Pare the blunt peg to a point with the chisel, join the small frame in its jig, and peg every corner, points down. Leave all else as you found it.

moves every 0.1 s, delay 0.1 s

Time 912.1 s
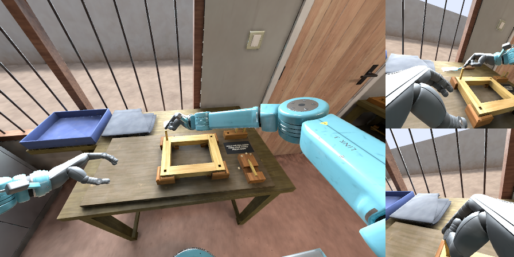C543 R468606365424564492491501600000t522544580i517549625m506544574e567551312 L430598305581558508510500401056t515489624i521418626m504418626e364536222 E491543

hold
hold
hold
R499502503
R498503505
R498504504
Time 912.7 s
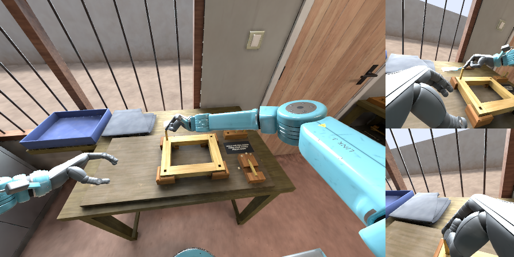C543 R468608366424564492491501600000t522544580i517548625m506544574e566552312 L430598305581558508510500401056t515489624i521418626m504418626e364536222 E491543

R500504502
R500505500
R500506499
R500507498
R500507496500500499500i500503501
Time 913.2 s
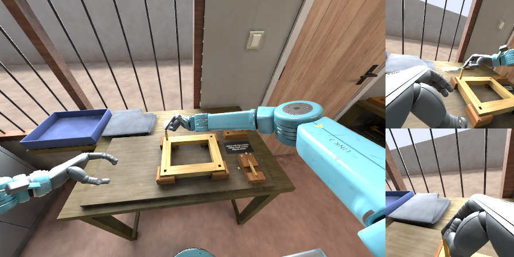C543 R467608367424564493491500600000t522544580i517546624m506544574e565553312 L430598305581558508510500401056t515489624i521418626m504418626e364536222 E491543

R500508494
R499509493i499503501
Ri499502501
hold
Ri499503501
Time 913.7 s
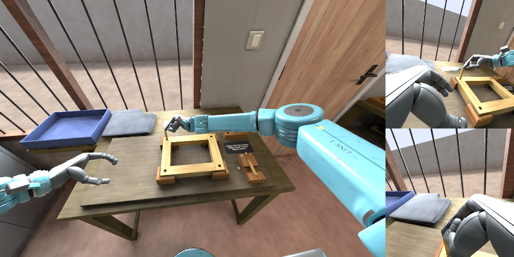C543 R467608366423564493491499600000t522544580i518547624m506544574e566554312 L430598305581558508510500401056t515489624i521418626m504418626e364536222 E491543

Ri499503501
hold
R500509498i499504501
R499511498
R499512498i498505501
R499513498i498505502
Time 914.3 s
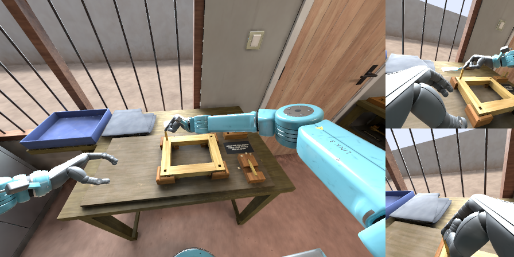C543 R467609366423564493491499600000t521544580i518545624m506544574e566555312 L430598305581558508510500401056t515489624i521418626m504418626e364536222 E491543

R499514498
R499516498
R500516499
R501516500i497511504
R501516500i497513505
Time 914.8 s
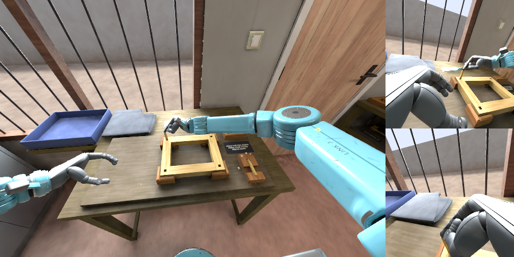C543 R466610365423563493490500600000t521544580i519540621m506544574e565556312 L430598305581558508510500401056t515489624i521418626m504418626e364536222 E491543

R501517499i497515505
R501518499
R502520499i496518506
R502521500i496520506
R502521500i496521505
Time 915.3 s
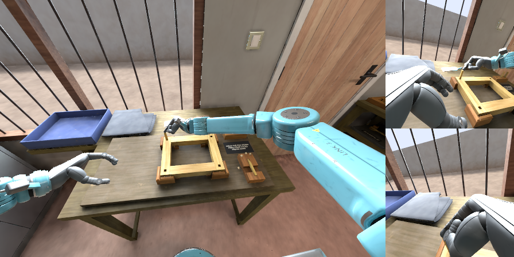C543 R466610366423563492490500600000t521543581i518541622m506544574e565557312 L430598305581558508510500401056t515489624i521418626m504418626e364536223 E491543

R502521500
R502521500i496520505
R502521500i496519504
R502522500
R502522500i496519504
